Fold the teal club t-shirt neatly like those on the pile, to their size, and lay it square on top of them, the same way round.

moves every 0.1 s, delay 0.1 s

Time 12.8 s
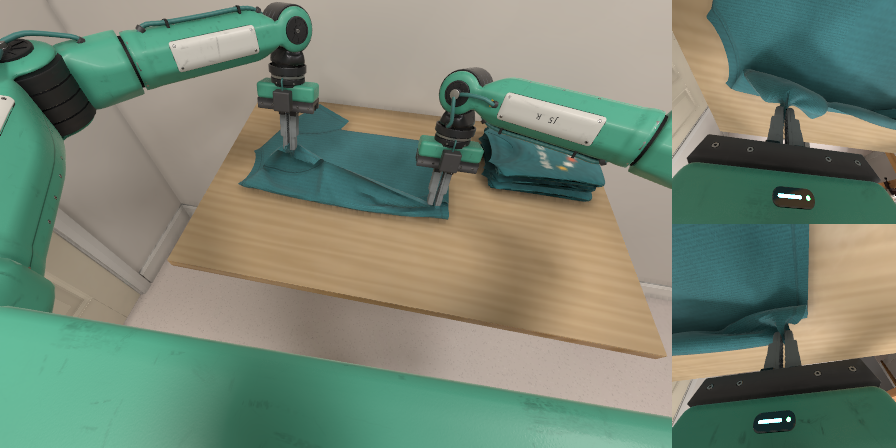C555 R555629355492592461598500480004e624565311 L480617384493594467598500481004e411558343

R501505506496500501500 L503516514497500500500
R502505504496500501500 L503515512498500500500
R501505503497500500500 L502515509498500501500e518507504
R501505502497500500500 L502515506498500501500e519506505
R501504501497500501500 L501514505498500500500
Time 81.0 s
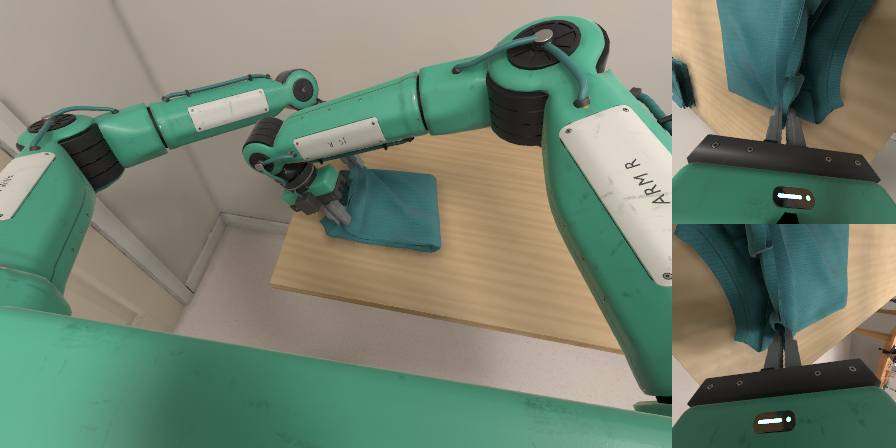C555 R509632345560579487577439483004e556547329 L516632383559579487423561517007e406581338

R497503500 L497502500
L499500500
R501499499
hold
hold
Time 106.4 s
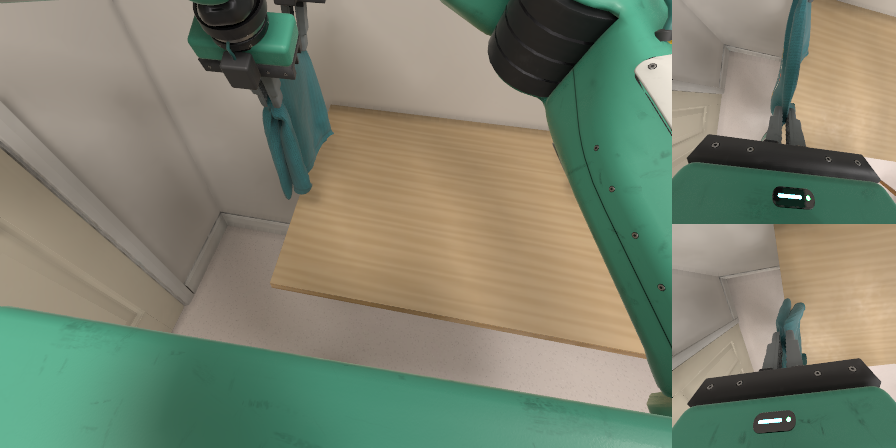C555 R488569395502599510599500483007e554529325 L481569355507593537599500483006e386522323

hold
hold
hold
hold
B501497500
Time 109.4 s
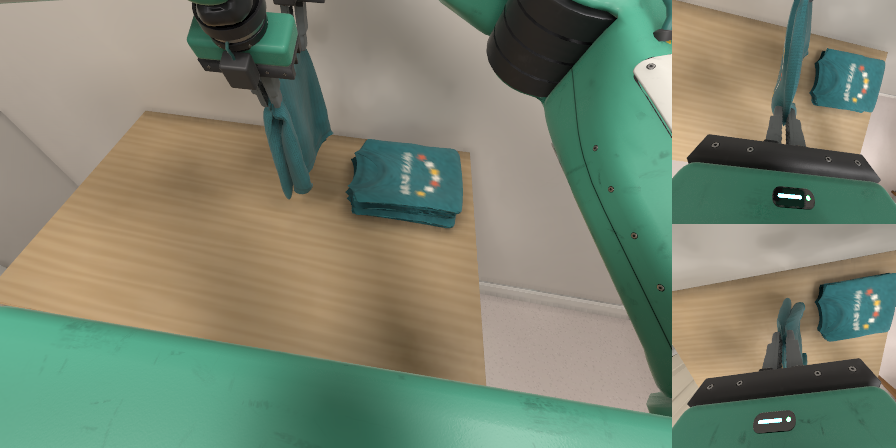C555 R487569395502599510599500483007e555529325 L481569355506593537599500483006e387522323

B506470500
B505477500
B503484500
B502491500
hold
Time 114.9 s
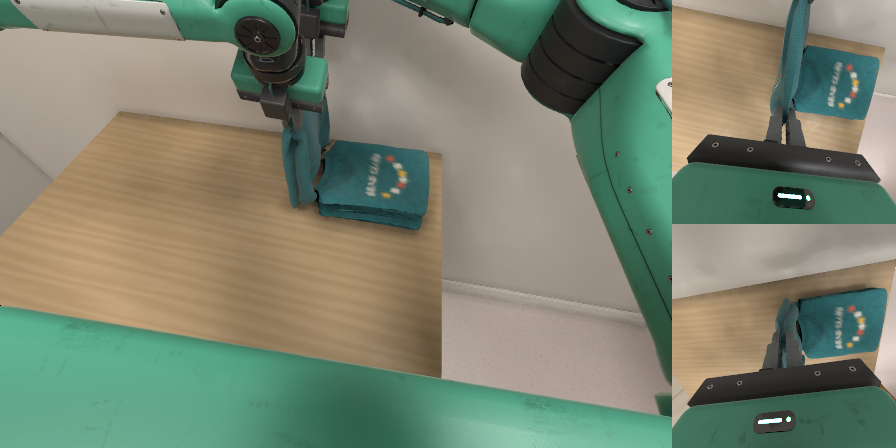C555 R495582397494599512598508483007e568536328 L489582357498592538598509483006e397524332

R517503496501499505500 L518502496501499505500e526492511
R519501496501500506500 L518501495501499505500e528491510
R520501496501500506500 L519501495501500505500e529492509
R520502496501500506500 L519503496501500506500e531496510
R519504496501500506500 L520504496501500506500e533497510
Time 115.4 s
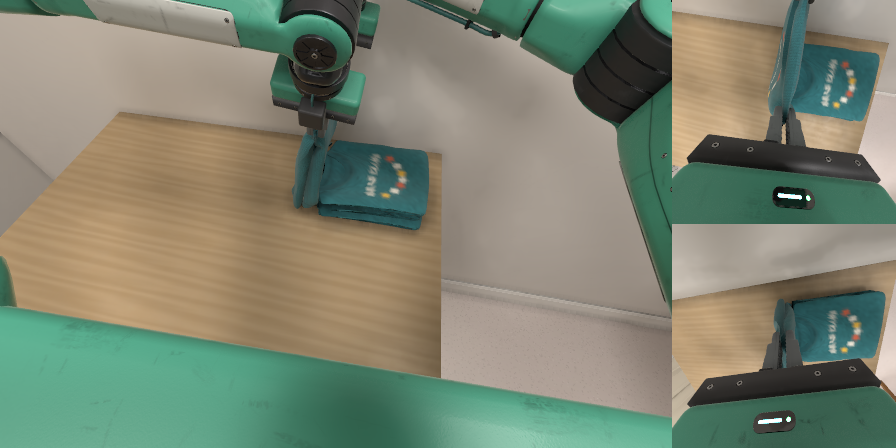C555 R505584395484598514597518484007e584540327 L498584356489591540597518484006e413520337

R519506496501500507500 L520505496501500506500
R519507496501500507500 L519507495501500507500
R519508496501500507500 L519508495501500507500
R519509496501500507500 L519509496501500507500
R518510497501500507500 L518510496501500506500
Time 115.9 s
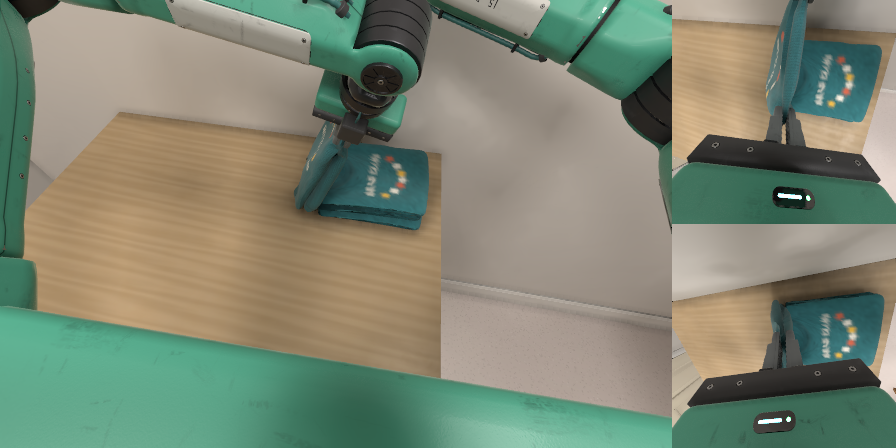C555 R515588394472595515594531484007e600546324 L508588354478588541594531485006e431519341

R517510497501499506500 L517511496501500506500
R516511497501500505500 L516511496501500506500
R515512497502500506500 L515512496501500506500
R515513497502500506500 L515512496501500505500
R514513497501500505500 L514513496501500505500
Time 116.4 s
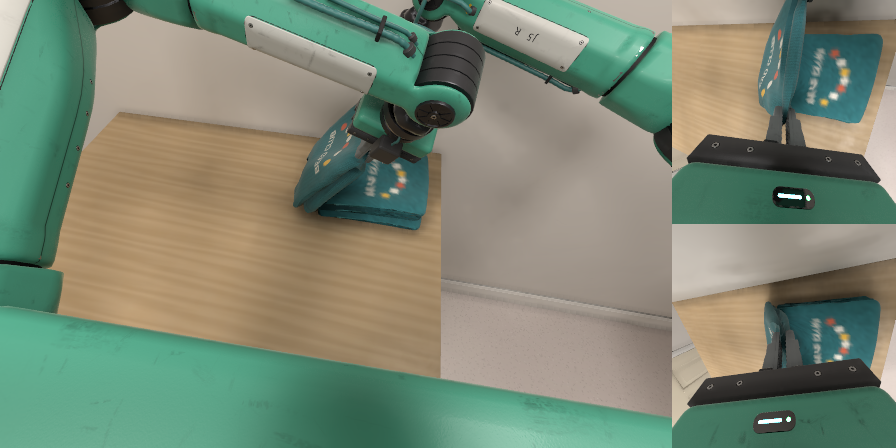C555 R524595392461591517590541485007e612554319 L517595353468585543590541485006e446522343

R513514497501500505500 L513514496501500505500
R512514497501500505500 L513514497501500505500
R513514497501500505500 L513513497501500505500e526506498
R513513498501500505500 L512513496501500505500
R512512497501500505500 L512512496501500504500
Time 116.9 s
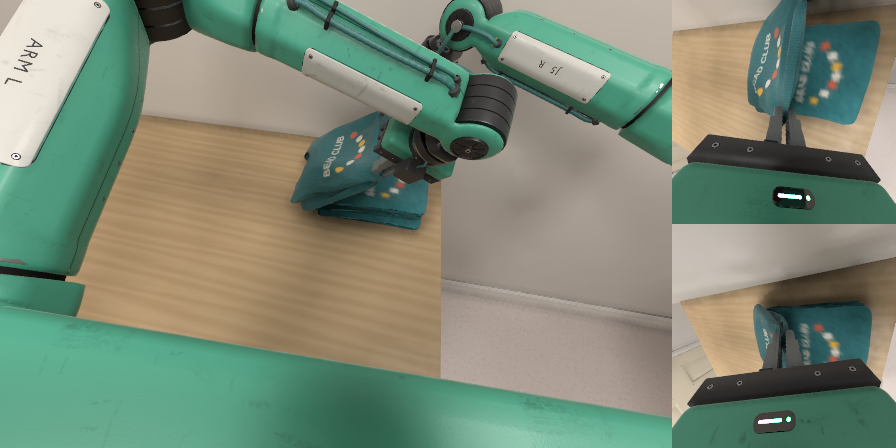C555 R531603391453586518586549486007e620562314 L524602352460581544586550486006e460525343

R511511498501500505500 L512512497501500504500
R511512498501500504500 L511511497501501505500e527502494
R511511498501500504500 L511511497501501505500e527494491
R511510497501500504500 L511510496501500504500e524498492
R509509498501500504500 L510509496500500503500
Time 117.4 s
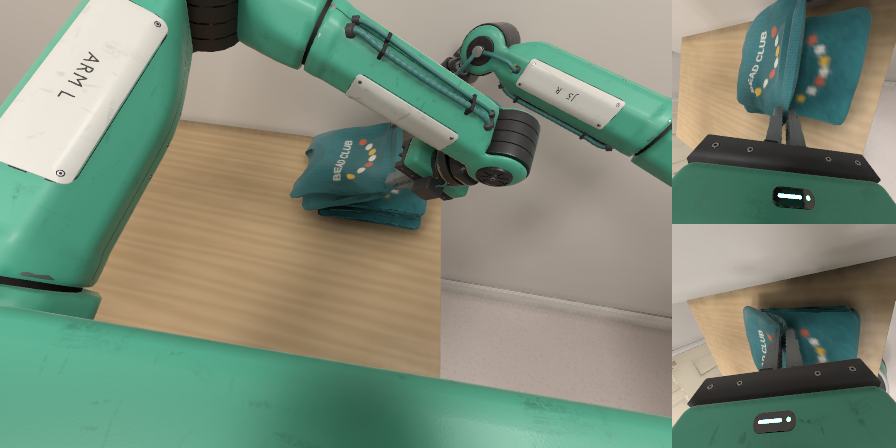C555 R537609390446582520581556487007e627568308 L531609351454576546581557487006e474526340

R508509498501500504500 L508509497500500503500
R508508499501500504500 L507509498501500503500
R508508498500500503500 L508508497501500503500
R507507498500500503500 L507507497501500503500
R506506498501500503500 L506506497501500503500
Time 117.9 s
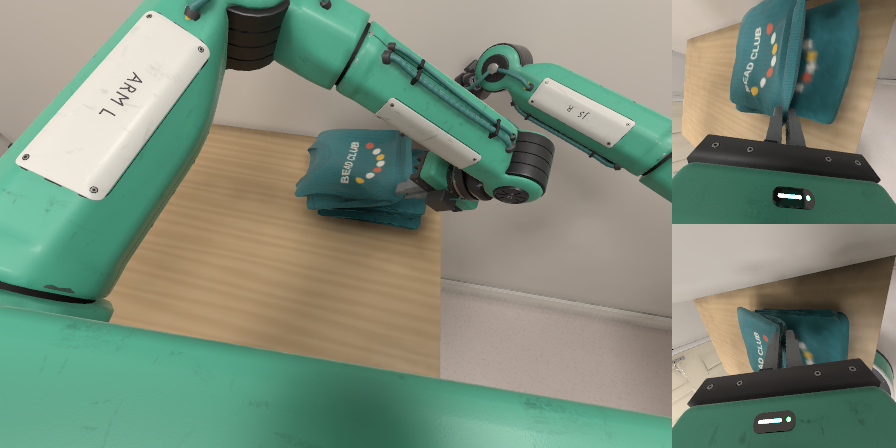C555 R542614390441578520578562487007e630573304 L535614350449573546578562487006e482531338

R506505499501500503500 L506506498500500503500
R505505499501500502500 L505505498500500503500
R504505499501500502500 L504504498
R503503499 L503503498501500501500
R502501499500500501500 L501502498
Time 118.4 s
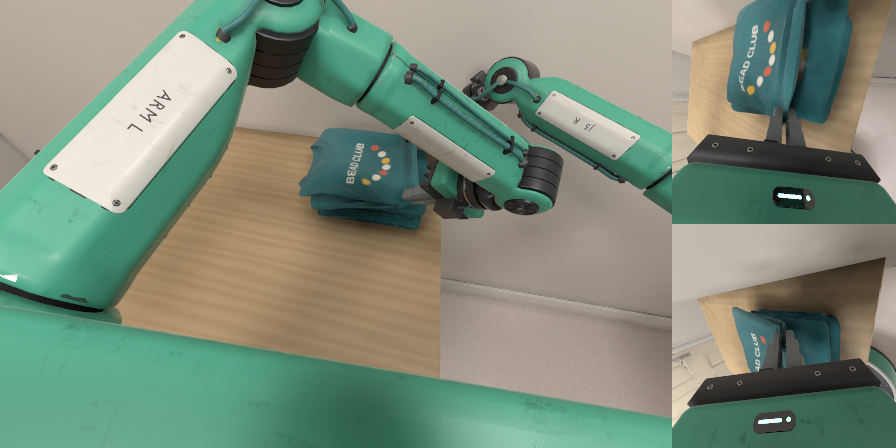C555 R545617389438575521575565488007e633576301 L538617350446570547575565488006e487534336

L500500499
hold
hold
R500500500 L500499498500500501500
R501500499501500501500 L501499498
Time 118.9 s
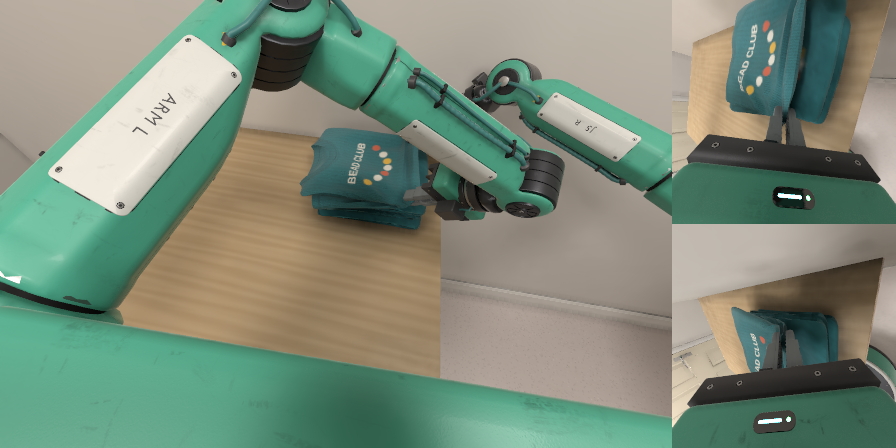C555 R545618389437575520575565488007e633577301 L539618350446570547574566488006e488534336

R502500499 L503500499500499501500
R503500499500500502500 L504501498499499502500
R504501499500500502500 L505501498499499502500
R505501499500499502500 L505501498500499502500
R506501499500499502500 L505501497500499502500
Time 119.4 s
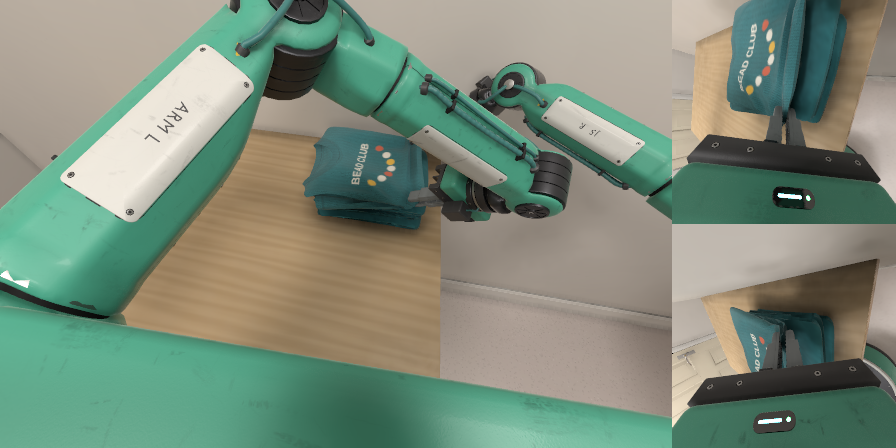C555 R548618389435573520573568489007e634579299 L541618350443568546573568489006e491537334

R506501499500499502500 L506501497500499502500
R505501498501499502500 L506501498500499502500
R504501498501499502500 L506501498500499502500
R504501499500500502500 L505501497499499502500
R504501499500500502500 L504501498499499502500
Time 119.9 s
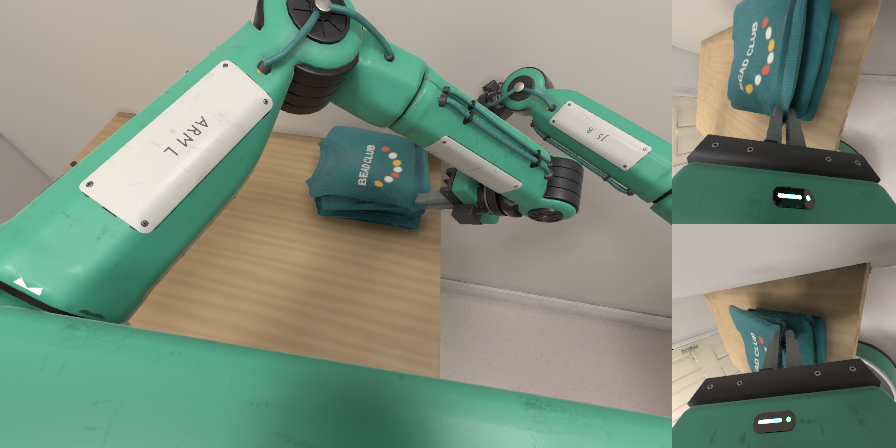C555 R551620389432570519570571490007e635581297 L545620349439566544570571490006e496540332

R503500499 L503501499500499502500
R502500499500499501500 L502500498
L501499498
hold
hold
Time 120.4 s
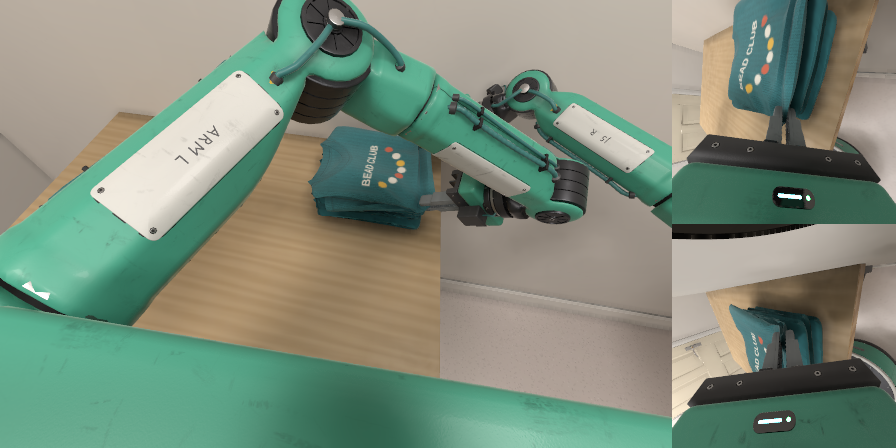C555 R552620388430569518569572490007e636582297 L546620349438565543569572490006e498541331

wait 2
R499498500500501500519 L499499499500500499520
R500498499500501499500 L499498499
R500498499500500498500 L500498499500500499500
L500498499500500498500
R499499499500500498500
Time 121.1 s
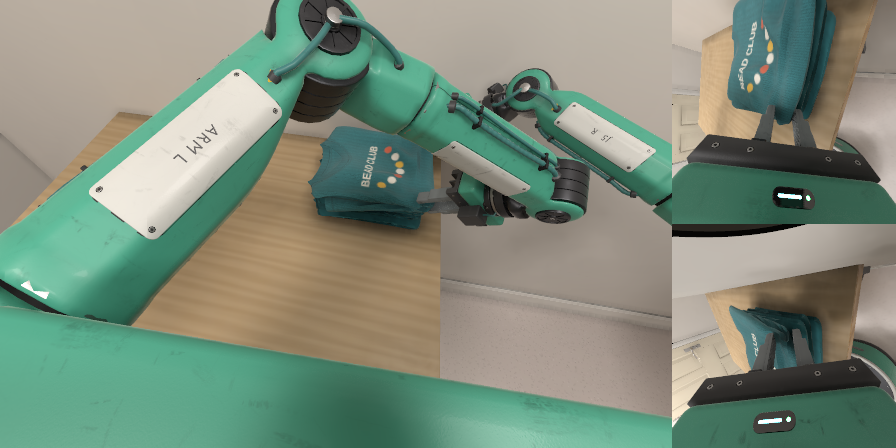C555 R552620389432570519570571490026e636581297 L547620349439566543570571490026e497541331

R500499499500500498500 L500498500500500498500e499497500
R504498498499500495500 L505498498499500495500e499497500
R509499497499500491500e501486504 L509498497499500491500
R511498497499500489500 L510499497499500489500
R511498497499500489500 L510499498499500490500
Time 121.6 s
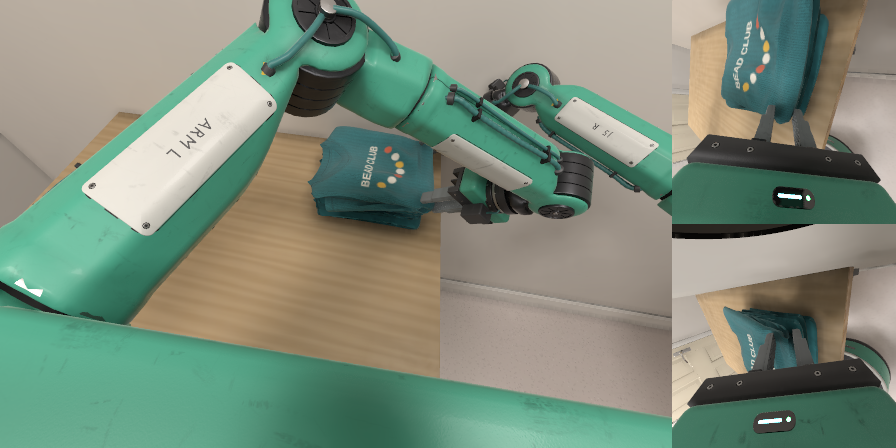C555 R555620388439577518577563489026e636575298 L550619348446573543577563489026e495539332

R510499497498500491500 L510499498498499491500
R510498498498500492500 L510499498498500491500
R509499498499500491500 L509498497499500491500
R508498497499500491500 L509498497499500491500
R509498497499500491500 L509498497499500491500
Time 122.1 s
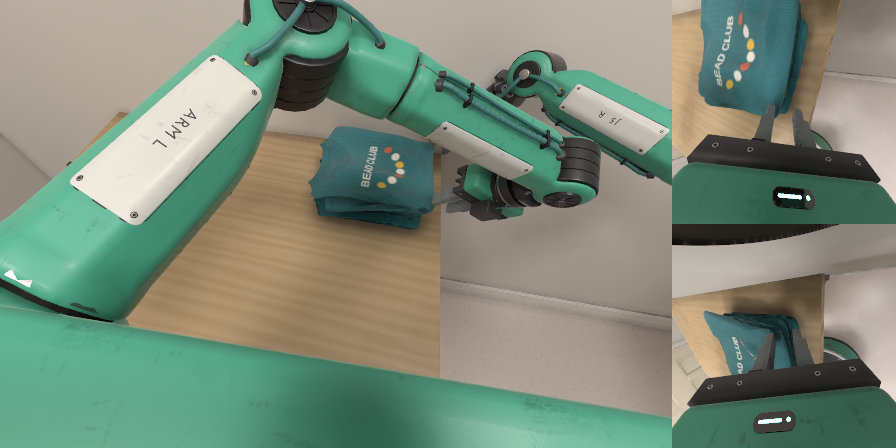C555 R561620387453587516586549488026e636570299 L556619347459582540586549488026e492539334

R509497497499500491500 L508497497499500491500
R508492495499500491500 L507492496499500491500
R506486494499500490500 L506487494499500490500
R505484492498500489500 L505485493499500490500e489491504
R504484492498500489500 L505484492498500490500
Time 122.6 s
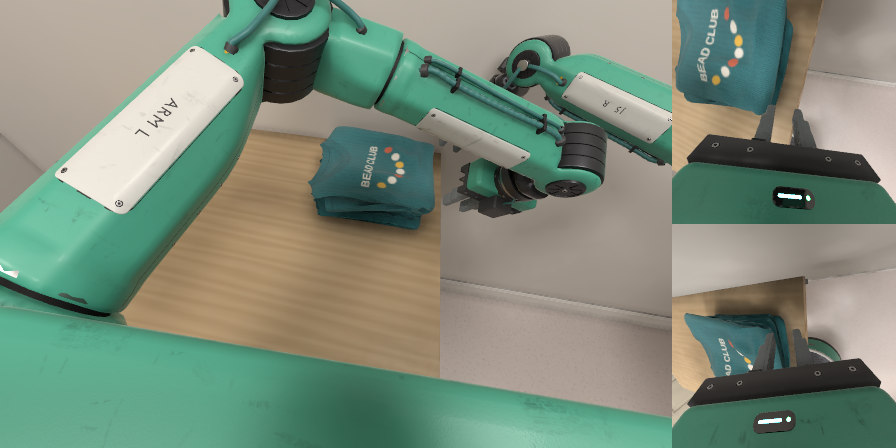C555 R566616385468594514593533487026e636563301 L560616345474589539593533487026e487536337

R502481490497500491500 L502480490497500491500
R499477487496499492500 L498476488496499492500
R497473486495499493500 L496473487496499492500
R496474486495499493500 L496474486496500493500
R497474486495499493500 L497474486496500493500e485489503
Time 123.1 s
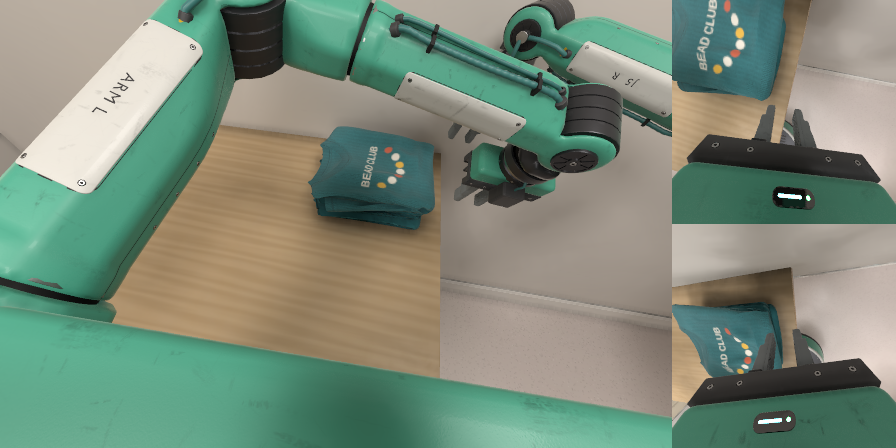C555 R567604379484598507598517486026e634554303 L561604340489594533598517486026e478531340

R498476486495500493500 L497476487496499493500
R498484491 L498485492
hold
L499499499
L499499499
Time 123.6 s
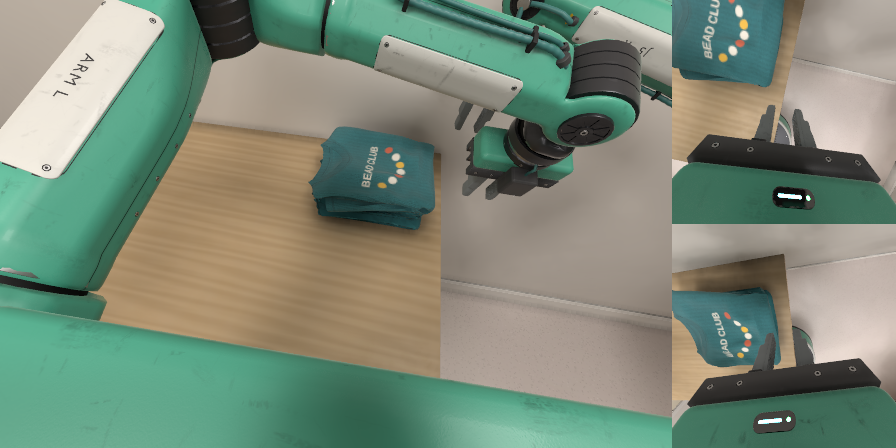C555 R566597375491600502599509486026e633549304 L561597336495596529599509486026e474528340

hold
hold
L498500499
R498499499
hold
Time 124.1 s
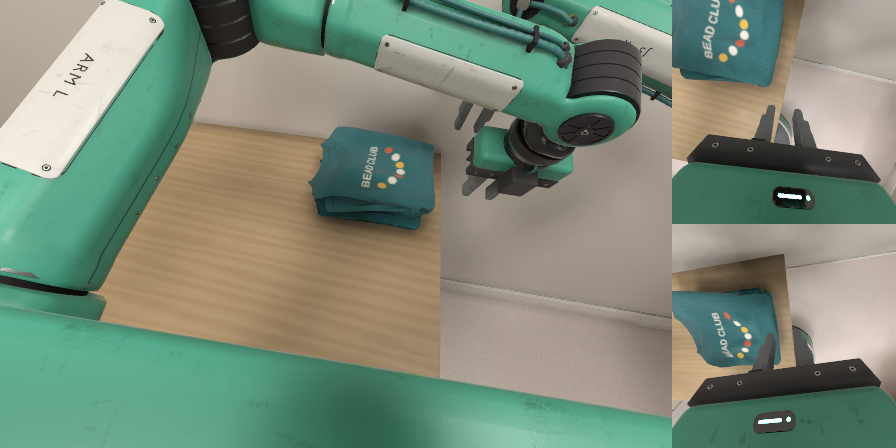C555 R566597375491600502599509486026e633549304 L560597335495596529599509486026e474528340

hold
L498499499
hold
R497499501500500499495 L496500500500500499495
R492500503501500499500 L492501500
R487501506502500499495 L487502500500500499495
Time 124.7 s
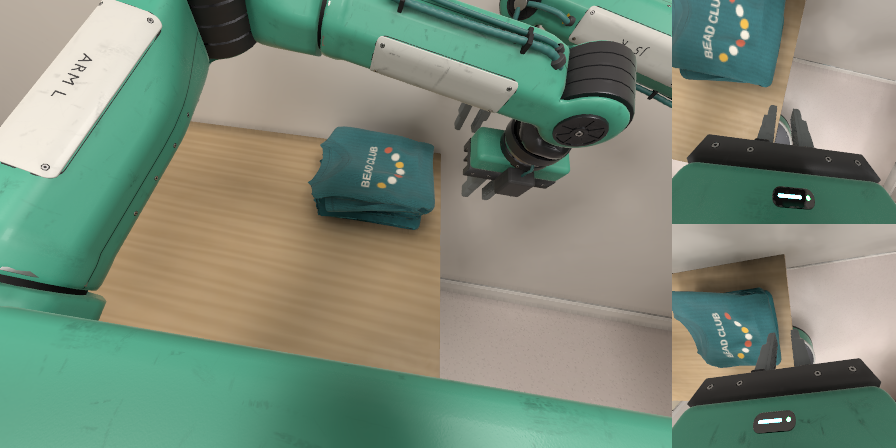C555 R564597376492600502599509486021e631549306 L559597336496596529599508486021e472528341

R485502508503500499500 L485503501
R482503509504500499495 L482504501499501500495
R480504510504501498500 L480504501
R477504512505501498497 L477505501499500499496
R476503514505500498500 L475506501e476501505
